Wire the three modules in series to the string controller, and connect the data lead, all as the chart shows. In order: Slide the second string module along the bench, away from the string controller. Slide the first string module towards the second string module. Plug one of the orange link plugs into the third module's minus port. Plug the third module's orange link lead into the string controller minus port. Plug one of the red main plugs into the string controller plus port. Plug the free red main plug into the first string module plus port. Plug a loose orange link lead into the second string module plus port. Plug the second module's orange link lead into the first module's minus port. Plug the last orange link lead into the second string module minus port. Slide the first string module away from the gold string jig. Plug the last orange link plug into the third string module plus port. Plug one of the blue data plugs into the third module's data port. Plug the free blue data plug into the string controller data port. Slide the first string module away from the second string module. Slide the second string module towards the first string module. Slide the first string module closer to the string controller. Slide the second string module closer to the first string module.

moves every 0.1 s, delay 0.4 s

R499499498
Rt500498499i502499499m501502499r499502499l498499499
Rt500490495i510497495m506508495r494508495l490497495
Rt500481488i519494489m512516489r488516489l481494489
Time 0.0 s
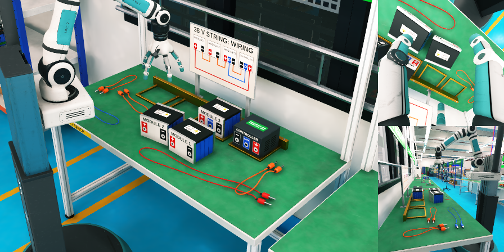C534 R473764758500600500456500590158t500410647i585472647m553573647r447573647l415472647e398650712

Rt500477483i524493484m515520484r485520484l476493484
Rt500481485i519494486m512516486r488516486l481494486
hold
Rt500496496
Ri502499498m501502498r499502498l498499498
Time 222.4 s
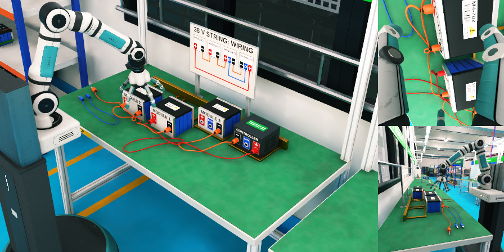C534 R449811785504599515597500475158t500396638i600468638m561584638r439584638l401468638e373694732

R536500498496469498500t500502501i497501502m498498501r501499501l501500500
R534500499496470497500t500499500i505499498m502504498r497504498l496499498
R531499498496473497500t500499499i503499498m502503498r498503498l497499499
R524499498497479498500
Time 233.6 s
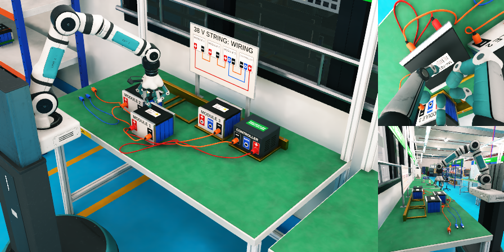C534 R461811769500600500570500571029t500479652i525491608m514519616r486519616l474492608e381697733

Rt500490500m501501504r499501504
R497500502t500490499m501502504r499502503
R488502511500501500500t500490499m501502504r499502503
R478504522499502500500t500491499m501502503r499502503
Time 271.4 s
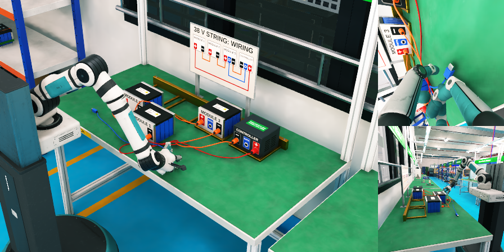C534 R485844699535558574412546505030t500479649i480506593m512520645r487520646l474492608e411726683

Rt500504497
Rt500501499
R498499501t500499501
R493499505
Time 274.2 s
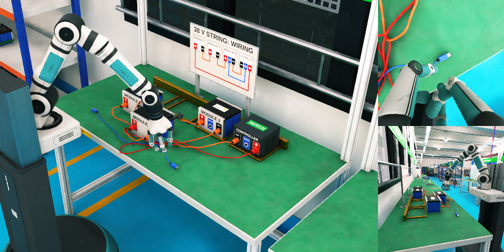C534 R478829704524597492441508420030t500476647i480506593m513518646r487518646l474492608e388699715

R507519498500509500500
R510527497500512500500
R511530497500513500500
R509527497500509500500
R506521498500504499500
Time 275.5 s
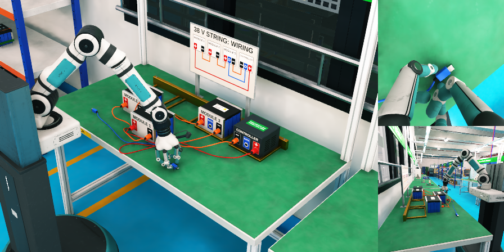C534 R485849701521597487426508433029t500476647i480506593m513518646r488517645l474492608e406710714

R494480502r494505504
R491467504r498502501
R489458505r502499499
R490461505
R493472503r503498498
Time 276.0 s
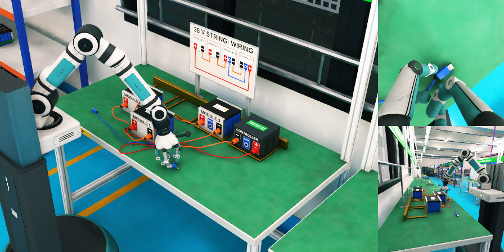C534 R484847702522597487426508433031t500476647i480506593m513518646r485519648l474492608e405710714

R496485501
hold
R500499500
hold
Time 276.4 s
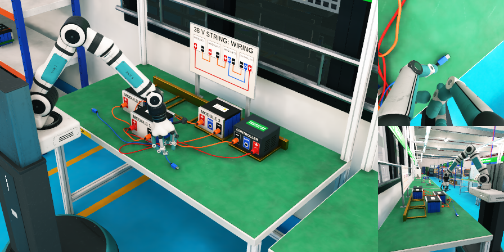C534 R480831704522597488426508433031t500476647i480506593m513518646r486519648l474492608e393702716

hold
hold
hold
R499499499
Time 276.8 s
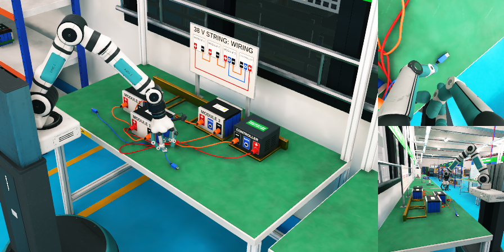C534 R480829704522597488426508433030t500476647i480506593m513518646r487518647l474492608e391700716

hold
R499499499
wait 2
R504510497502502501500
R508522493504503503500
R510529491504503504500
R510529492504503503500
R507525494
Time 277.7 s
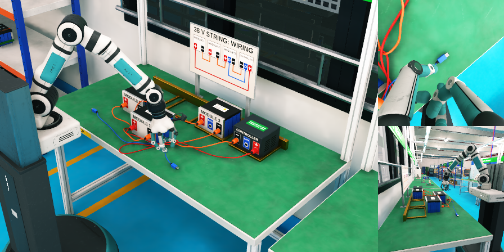C534 R480829704522597488426508433030t500476647i480506593m513518646r487518647l474492608e391700716

R504520497
R503517499500500500500
R502515499
R500509499
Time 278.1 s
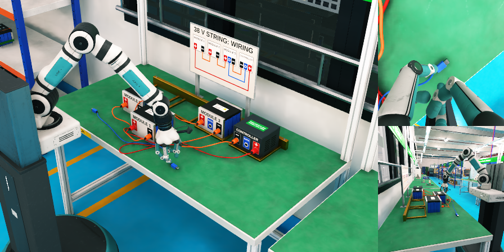C534 R485842700516598493422508438030t500476647i480506593m513518646r487518647l474492608e401707713

hold
Rr499501501
Rr498502502
Rt500510500m496494500r500500502
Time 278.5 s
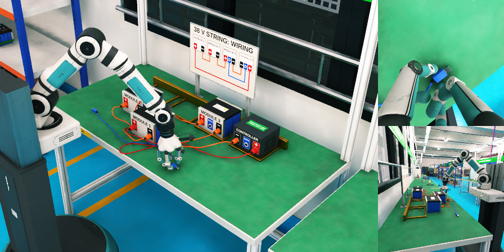C534 R486849700515599493422508438030t500476647i480506593m513518646r487518646l474492608e407712712

Rm493490495r505494499
Rm493490494
Rm492489493
Rt500504499m493489493r502496499
Rt500507497m493489492r502497500
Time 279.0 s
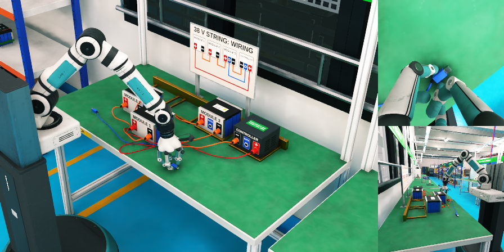C534 R486849700516599493422508438024t500480647i480506593m511516647r488517646l474492608e408712712

Rt500510495m494489492r502497500
Rt500514493r503496499
Rt500517490m496490493
Rt500519488
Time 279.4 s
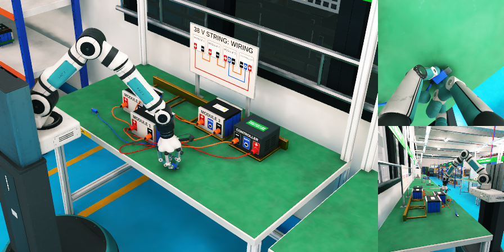C534 R486849700516599493422508438013t500482648i480506593m506510642r492512646l474492608e408712712

hold
hold
R499489499t500502499
R499479499t500503499
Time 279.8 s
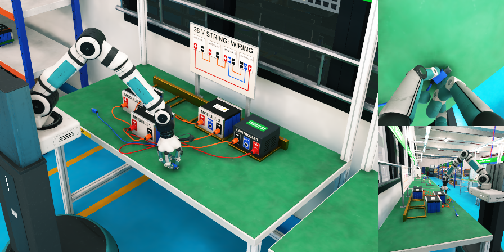C534 R486849700516599493422508438012t500484648i480506593m505510642r492512647l474492608e408712712

R499475500t500504499
R499479500t500509497m496491494r503496498
R499487500t500514494r503496499
Rt500518491
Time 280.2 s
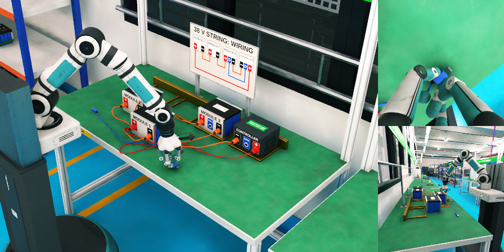C534 R486846700516598493422508438012t500483647i480506593m505510642r492512647l474492608e407711712

hold
hold
Rt500504496
Rt500506495
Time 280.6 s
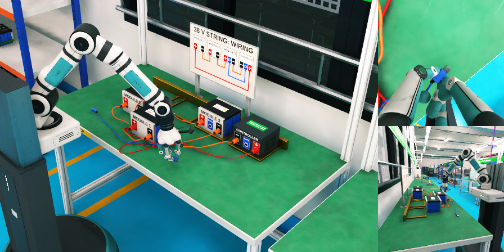C534 R486839700516598493422508438011t500482649i480506593m505508641r493511647l474492608e402708712

R503498506500495500500t500508493
R508496515500487500500t500512492
R513495524500479499500t500516491
R516494530500473499500t500520490
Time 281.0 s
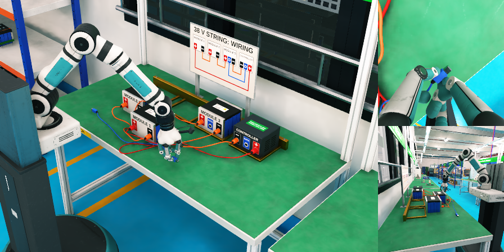C534 R486839700516599493422508438012t500482648i480506593m505509642r493512648l474492608e402708712

R517494533500471500500
R518494534500470500500
R518495533501470499500
R518496532501471499500
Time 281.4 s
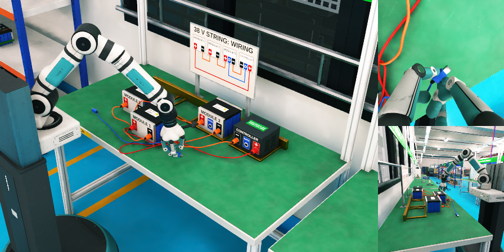C534 R491838707517598497439508422011t500483647i480506593m505509641r493511648l474492608e403708714

R518497532501471499500
R518497533500470499500
R518497533500470499500
R518496533501471500500
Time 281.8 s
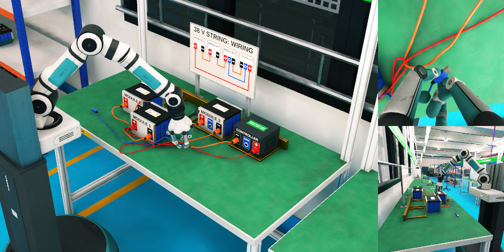C534 R499836722517598505479508403012t500485647i480506593m505511642r493513649l474492608e407711718

R518496532501471500500
R519496532501471499500
R520500533501474499500
R521506532501479499500
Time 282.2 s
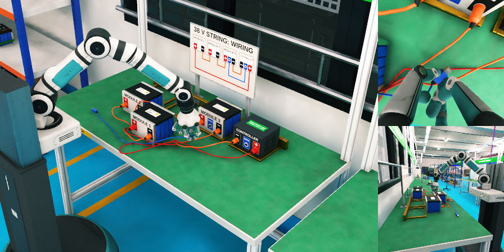C534 R507835737514598512523508403012t500485646i480506593m505511642r493513649l474492608e413717723

R518511526500487500500
R514513517500495500500
R508509509
hold
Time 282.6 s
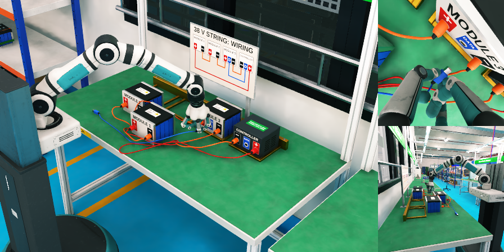C534 R516835752508598517560509420012t500485646i480506593m505511642r493513649l474492608e420726727

hold
hold
hold
R499499500500500498500
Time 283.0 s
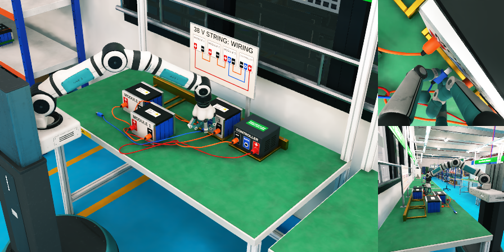C534 R522840758507598518566509426012t500486646i480506593m505511642r493513649l474492608e426736731

R500500503498501493500
R500500505496501489500
R499499506496501487500
R499499505497501487500
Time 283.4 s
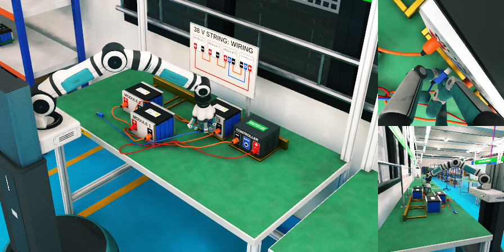C534 R522840758507598518566509425012t500486646i480506593m505511642r493513649l474492608e426736731

R501499504501501490500
R502499504504501493500
R503499503506500494500
R503498503506500494500
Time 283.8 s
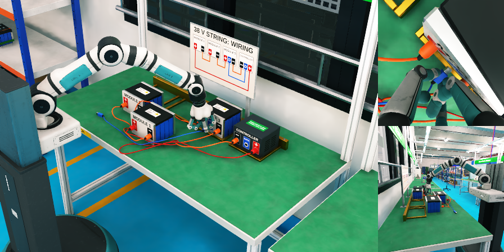C534 R523840760523596513565495424012t500486646i480506593m505511642r493513649l474492608e422730733

R503497503505500494500
R503497503503500496500t500500501
R502498501
R501499500501500500500
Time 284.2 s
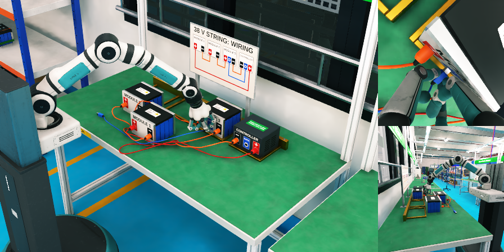C534 R524840762533592518564492423012t500486646i480506593m504511642r492513649l474492608e420727733

Rt500503498r505495497
Rt500507496
Rt500510494m498492495
hold
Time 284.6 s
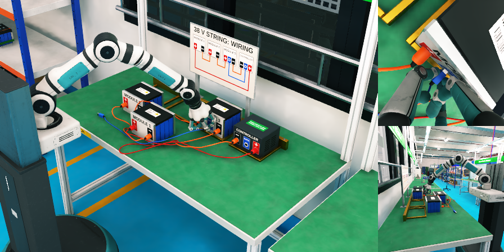C534 R525840762538590521563492423012t500483648i480506593m504509642r491512648l474492608e419726732

hold
Rt500491498m504505500r496505500
hold
R499499501t500491498m504505500r496505500
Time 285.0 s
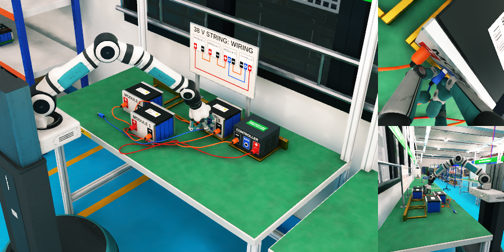C534 R525840762537590522563492423012t500483648i480506593m504509641r492511648l474492608e419726732

Rt500490500m504505500r496505500
Rt500496501m507507503r496505500
Rt500500501m508508505r496506500
Rm507507505r498504499
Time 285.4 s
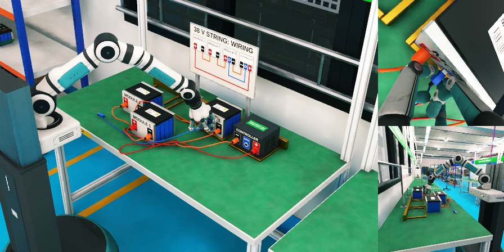C534 R525840763537590522563492423021t500476646i480506593m506512641r489514648l474492608e419726732

Rm510508505r499502499
Rm512509505
Rm514508504
Rm515508504
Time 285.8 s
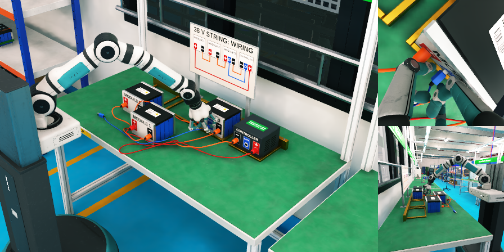C534 R525840763537590522563493423033t500471646i480506593m511517643r486519648l474492608e419726732

Rm515505503
R501498500499499501500m509501502
R499499497498496504500m506501501
R496501494498493508500
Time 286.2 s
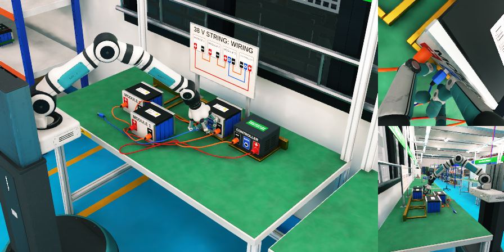C534 R525840762537590522563493423038t500473646i480506593m515524647r485521647l474492608e419726732

R494503492497493510500
R493503492497493510500
R495500495498496506500m501500500
Rt500501500
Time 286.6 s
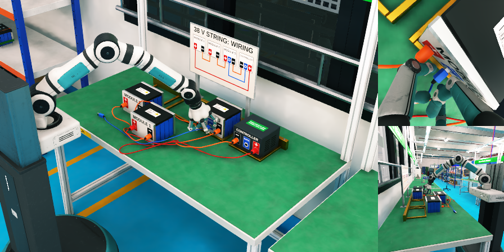C534 R524840761533592522566494425040t500473646i480506593m518524648r485521647l474492608e419726732

hold
hold
Rt500506501m497497501r502497500
Rt500507500m493495498r505493497
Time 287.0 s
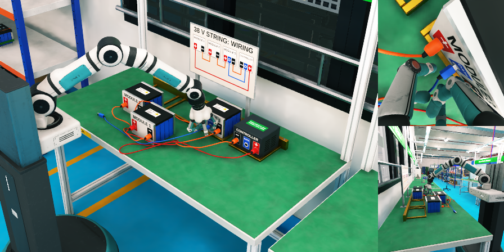C534 R522842759521596521571499430042t500473646i480506593m522525648r485521647l474492608e422729731

Rt500507500m492495498
Rt500509498m492494497r505493496
Rt500510497m494494497r504494497
Rt500510497m495494497r504495498
Rt500510496m496494497r504495498
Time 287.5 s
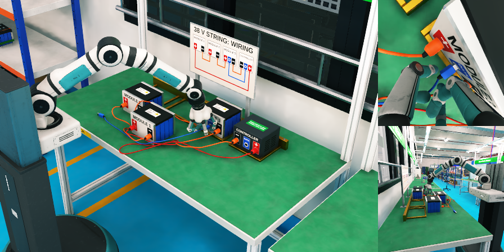C534 R522841759521596520571499430032t500479647i480506593m518522648r487517646l474492608e422730731

Rt500511495m496494498r504495498
Rm496494498r504495497
Rr504494497
Rt500507496
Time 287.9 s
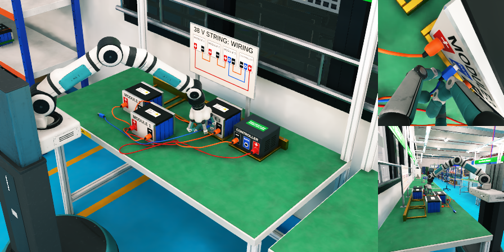C534 R522842759521596520571499430014t500488645i480506593m511516645r492511643l474492608e422730731

Rr503494497
R500498501m497495497
R502496503
R504495505
R505496506
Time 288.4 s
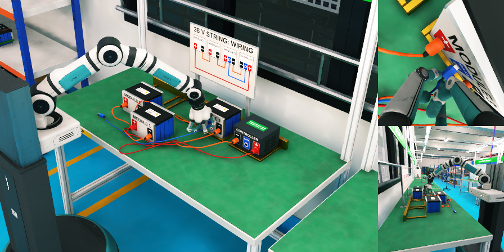C534 R521841759521596520571499430010t500491644i480506593m510515645r493510643l474492608e422729731

R507496508
R509497509
R509497509501500499500
R509496508t500505497
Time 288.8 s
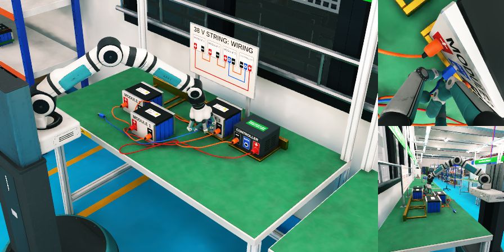C534 R522841760520596520572500430010t500491645i480506593m510515645r493510643l474492608e422730731

hold
hold
R505497505500500499500
R502497501
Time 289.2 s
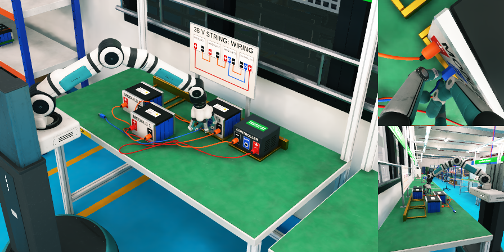C534 R523841761519596520572501430010t500491645i480506593m509515644r492509643l474492608e423732732

R499498499
R497498497500500500500
R497498498500500500500
Rr503495497
Rm497495497r502495497
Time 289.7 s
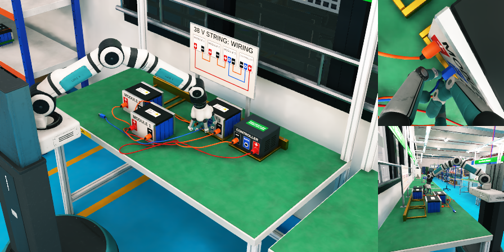C534 R523841760519596520572501431010t500490645i480506593m509514644r492509643l474492608e423732732

hold
Rt500494500m502503500r498503500
Rt500493501m503503500
Rt500493501
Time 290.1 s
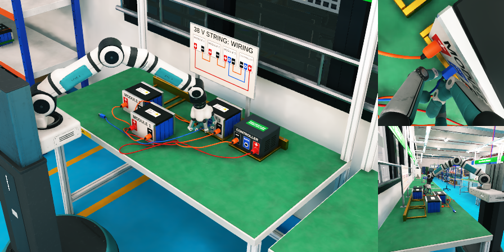C534 R522841760519596520572500431010t500490645i480506593m509514645r493509643l474492608e423731732

Rt500493501m503503500r497503500
Rt500493501m504505501r497503500
Rt500493501m504505502r497504501
Rt500494500m503503502r496506503
Rt500497499r495507503
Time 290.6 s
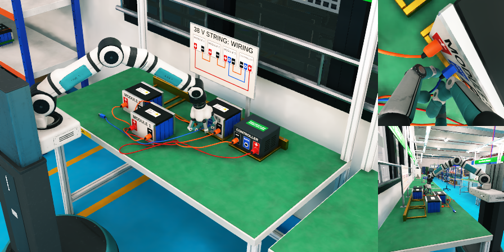C534 R522841760519596520572500431016t500485645i480506593m511516644r492511643l474492608e422730731

Rt500500499r496506503
Rt500502498
hold
hold
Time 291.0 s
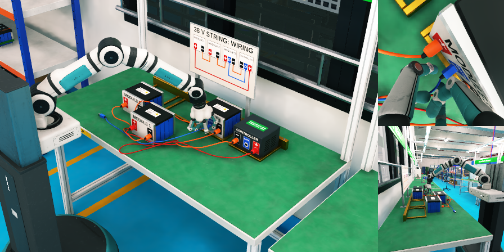C534 R522841760519596520572500431030t500476646i480506593m515521646r489515644l474492608e422731731

R499497499
R496486496
R491473493
R481459490500498500500
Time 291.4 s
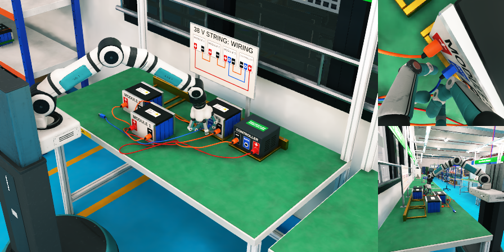C534 R522841760519596520572500431035t500477644i480506593m516522646r485521647l474492608e423731731

R471452490499495501500
R459453493498491501500
R449460497498488502500
R442470504498485502500
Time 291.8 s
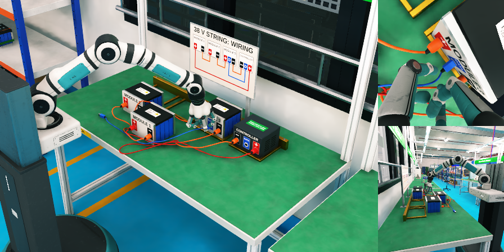C534 R520833758519596520572500431035t500477644i480506593m516522646r485521647l474492608e420726730

R440478510498482501500
R438486515498481501500
R437491519499480502500
R437495520499480502500
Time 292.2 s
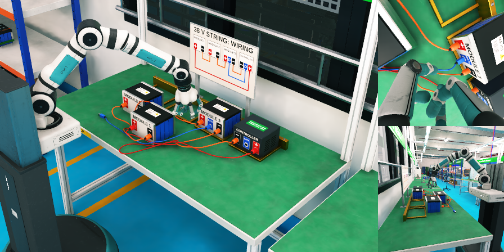C534 R501815755515597521582500442035t500477644i480506593m516522646r485521647l474492608e404710728

R437496521500479501500
R438498522500479501500
R438501522500478501500
R439505523500477501500
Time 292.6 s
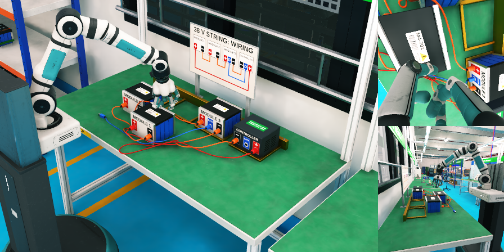C534 R477810761509597521593499464035t500477644i480506593m516522646r485521647l474492608e386698727

R439506524500477501500
R439507525500478501500
R440508525500478501500
R444514528500478502500
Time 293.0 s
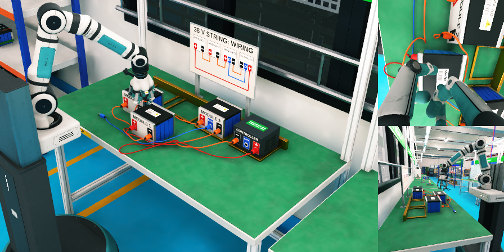C534 R447809772501597522600499499035t500477644i480506593m516522646r485521647l474492608e370693726

R449521531500478504500
R457528533499480505500
R465531533499483505500
R474527526499487504500
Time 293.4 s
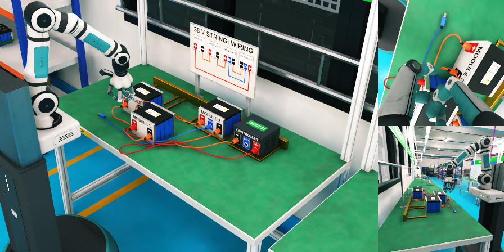C534 R421813784493598521595500531035t500477644i480506593m516522646r485521647l474492608e359691725

R483518517499492503500
R492508508500496502500
R498502502
R500500499
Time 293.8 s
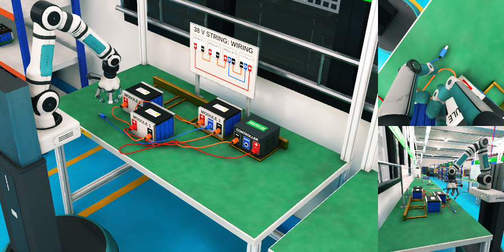C534 R403825797482597515583506556035t500477644i480506593m516522646r485521647l474492608e363692733

hold
hold
hold
hold
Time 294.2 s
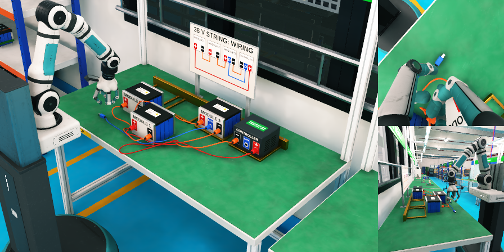C534 R400828801480597513579508561035t500477644i480506593m516522646r485521647l474492608e367694739

R501499498
hold
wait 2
Rt500496500m497497500r503497500
hold
